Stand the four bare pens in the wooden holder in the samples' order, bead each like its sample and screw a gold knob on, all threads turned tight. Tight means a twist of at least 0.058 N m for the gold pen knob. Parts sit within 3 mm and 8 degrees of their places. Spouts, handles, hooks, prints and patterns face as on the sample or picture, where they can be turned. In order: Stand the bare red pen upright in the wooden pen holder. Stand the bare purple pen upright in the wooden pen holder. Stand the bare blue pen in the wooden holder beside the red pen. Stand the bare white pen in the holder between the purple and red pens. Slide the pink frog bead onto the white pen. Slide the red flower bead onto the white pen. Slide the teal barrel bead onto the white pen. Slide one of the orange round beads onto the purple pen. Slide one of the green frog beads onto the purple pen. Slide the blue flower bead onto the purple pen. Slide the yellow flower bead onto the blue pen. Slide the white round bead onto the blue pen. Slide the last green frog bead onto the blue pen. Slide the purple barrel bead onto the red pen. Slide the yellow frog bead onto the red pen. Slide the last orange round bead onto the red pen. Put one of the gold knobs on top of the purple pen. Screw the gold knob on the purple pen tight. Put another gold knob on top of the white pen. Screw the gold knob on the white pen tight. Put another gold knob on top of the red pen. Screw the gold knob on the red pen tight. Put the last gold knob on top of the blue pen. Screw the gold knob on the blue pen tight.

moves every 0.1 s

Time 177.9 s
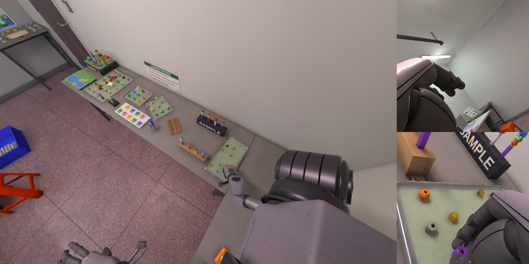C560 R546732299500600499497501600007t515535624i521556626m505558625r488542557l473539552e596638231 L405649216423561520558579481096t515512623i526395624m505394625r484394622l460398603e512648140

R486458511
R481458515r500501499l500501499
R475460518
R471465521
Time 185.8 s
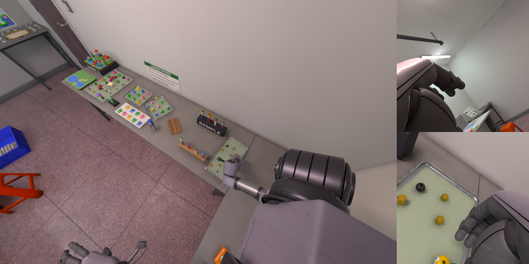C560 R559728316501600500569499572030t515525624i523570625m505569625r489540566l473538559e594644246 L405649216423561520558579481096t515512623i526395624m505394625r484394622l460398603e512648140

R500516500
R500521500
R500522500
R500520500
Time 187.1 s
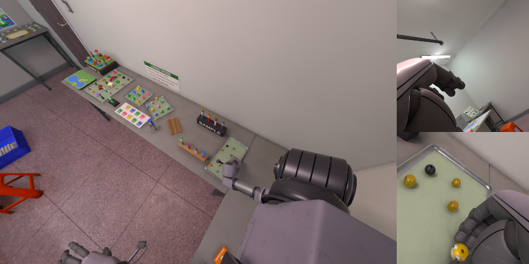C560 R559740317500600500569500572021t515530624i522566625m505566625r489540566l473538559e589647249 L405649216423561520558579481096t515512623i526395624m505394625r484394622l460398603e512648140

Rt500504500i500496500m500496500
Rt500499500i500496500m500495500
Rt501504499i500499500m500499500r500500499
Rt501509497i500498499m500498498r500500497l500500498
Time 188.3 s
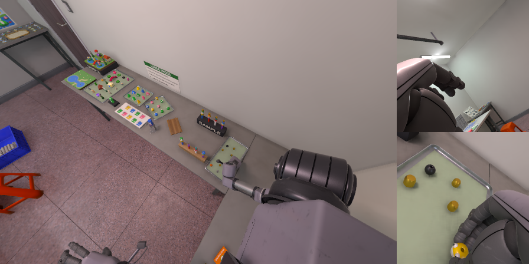C560 R559740317500600500569500572016t515533624i522564625m505563625r488541558l473538554e589647249 L405649216423561520558579481096t515512623i526395624m505394625r484394622l460398603e512648140

R498493501r500501498l500501498
R495485502500497500500
R489476504500493500500r500501498l500501498
R482470507500489500500
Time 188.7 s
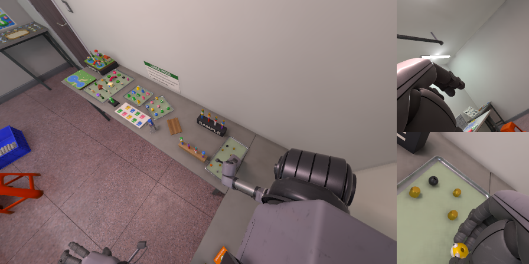C560 R556732318500600500564500577016t515533624i522564625m505563625r488542556l472539551e591646248 L405649216423561520558579481096t515512623i526395624m505394625r484394622l460398603e512648140

R474467510500486500500
R470469511500483501500
R467470512501482501500
R466472513501481501500
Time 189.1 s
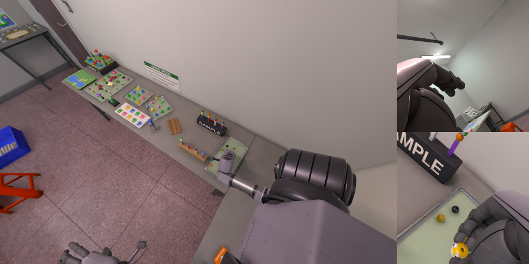C560 R544719323499600500544500590016t515533624i522564625m505563625r488542556l472540551e591646247 L405649216423561520558579481096t515512623i526395624m505394625r484394622l460398603e512648140

R464473514501481500500
R463475514500482500500
R462476513500482501500
R462477514501481501500
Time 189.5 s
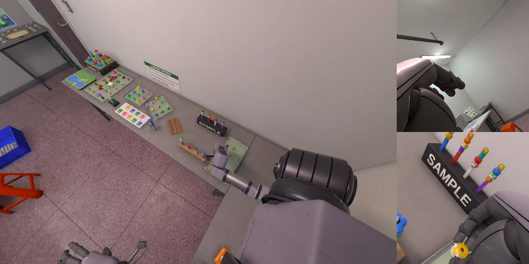C560 R528709328499600500519500598016t515533624i522564625m505563625r488542556l472540551e586648249 L405649216423561520558579481096t515512623i526395624m505394625r484394622l460398603e512648140

R462478514501481501500
R461479515501482501500
R460480515501482501500
R460482515501482500500
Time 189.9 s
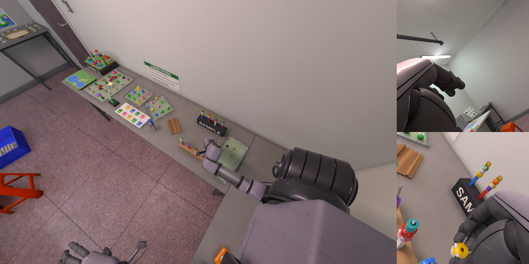C560 R512700335498600501492498600016t515533624i522564625m505563625r488542556l472540551e578651254 L405649216423561520558579481096t515512623i526395624m505394625r484394622l460398603e512648140

R460484515500481500500t500509498r500501500l500501500
R459486515500481500500
R458489516501482501500
R460495514501483501500
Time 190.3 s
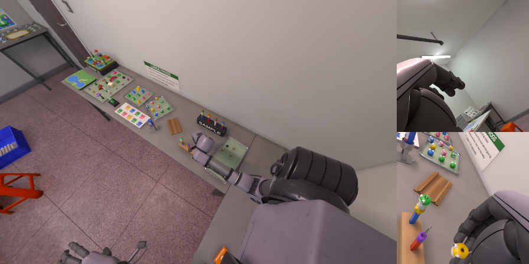C560 R495695341498600501466498594017t514532624i522564625m505563625r488543556l472541551e567653262 L405649216423561520558579481096t515512623i526395624m505394625r484394622l460398603e512648140

R464502513501483500500
R471506511501486500500
R481508507501490501500
R491507503500495501500
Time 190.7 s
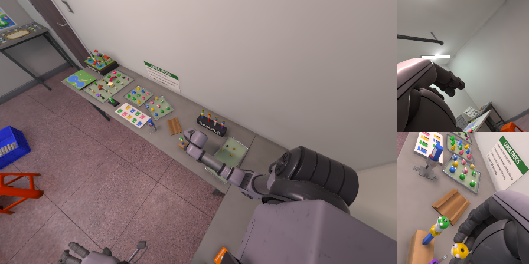C560 R484698345497600502449497586017t514532624i522564625m505563625r488543556l472541551e558654268 L405649216423561520558579481096t515512623i526395624m505394625r484394622l460398603e512648140

R497504501
hold
hold
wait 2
R500501500
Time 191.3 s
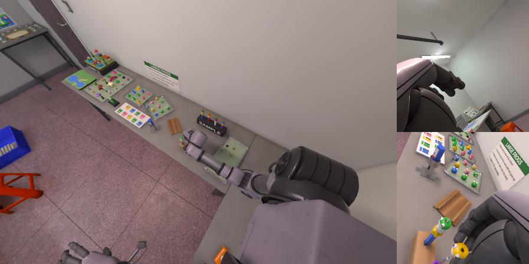C560 R483698345497600502449497586017t514532624i522564625m505563625r488543556l472541551e558654268 L405649216423561520558579481096t515512623i526395624m505394625r484394622l460398603e512648140

R499503500
R499506499499500499500
R498509499499501499500
R499511499
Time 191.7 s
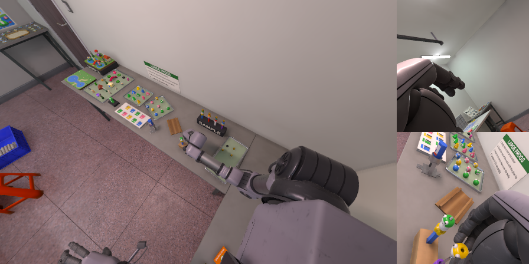C560 R483701345498600501450498586017t514532624i522564625m505563625r488543556l472541551e557654268 L405649216423561520558579481096t515512623i526395624m505394625r484394622l460398603e512648140

R499513499
R500516500
R500518501
R500518500
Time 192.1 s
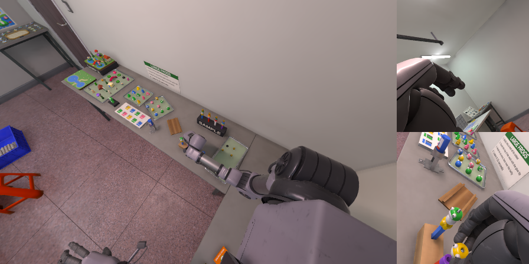C560 R483708345498600501450498587017t514532624i522564625m505563625r488543556l472541551e556654268 L405649216423561520558579481096t515512623i526395624m505394625r484394622l460398603e512648140

R500517500
R500512500
R500508500t501510497m500496499
hold
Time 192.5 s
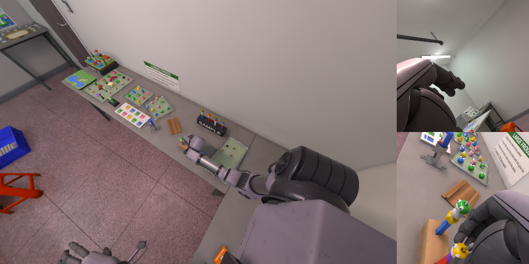C560 R483713345498600501450498587016t514532624i522564625m505563625r488543556l472541551e555654268 L405649216423561520558579481096t515512623i526395624m505394625r484394622l460398603e512648140

hold
hold
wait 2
R501501500
hold
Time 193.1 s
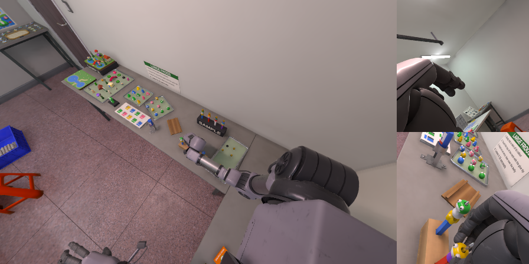C560 R483713345498600501450498587016t514532624i522564625m505564625r488543556l472541551e555654268 L405649216423561520558579481096t515512623i526395624m505394625r484394622l460398603e512648140

hold
hold
Rt501505498i500497499m500498499
Rt500500501i500499500m500499500
Rt500499500i500501500m500501500
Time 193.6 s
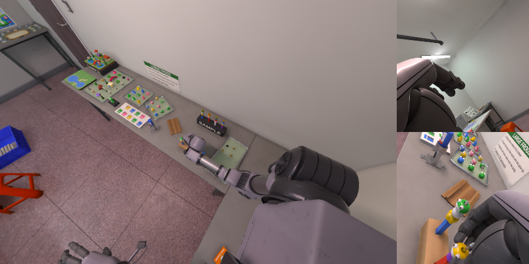C560 R483713345498600501450498587018t514531624i522564625m505564625r488543556l472541551e555654268 L405649216423561520558579481096t515512623i526395624m505394625r484394622l460398603e512648140

hold
Rt500500499i500502500m500502500
Rt500499500m500502500
Rt500496500i500504500m500504500
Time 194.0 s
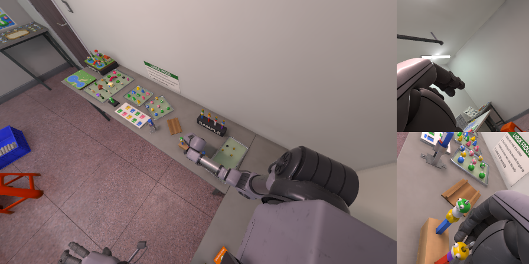C560 R483713345498600501450498587021t514530624i522567625m505566625r488543556l472541551e555654268 L405649216423561520558579481096t515512623i526395624m505394625r484394622l460398603e512648140

Rt500496500r500499501l500500501
Rt501495500m500502500r500498505l500499504
Rt501497500i500500501r500497506l501497506
R500497500i500499500r500498507l501498506
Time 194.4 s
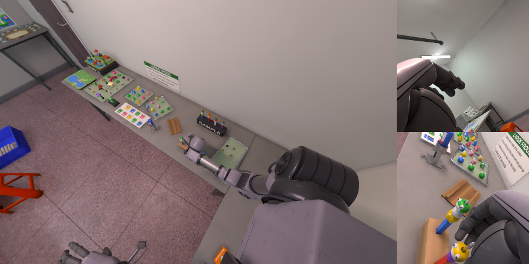C560 R483713345498600501450498587029t515525624i522569626m505569625r489541561l473538556e555654268 L405649216423561520558579481096t515512623i526395624m505394625r484394622l460398603e512648140

R500493499i500499500r500499505
R503486498499502499500r500500504l500500502
R506478496499504499500
R511472492500508500500
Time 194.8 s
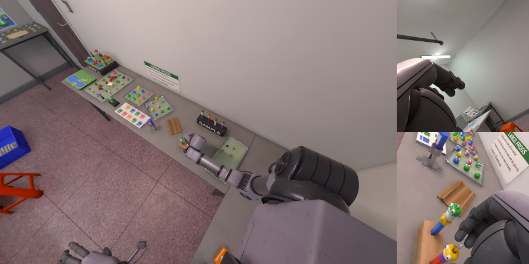C560 R485706344498600501453499589029t515525624i522569625m505569625r489540566l473538559e556654267 L405649216423561520558579481096t515512623i526395624m505394625r484394622l460398603e512648140

R519472486500513500500l500500501
R528478480499516500500t500501500
R534484476499518500500t501506499i500497499m500498499r500500499l500500499
R537492474500519499500t500501500i500499500m500500501r500499500l500499500
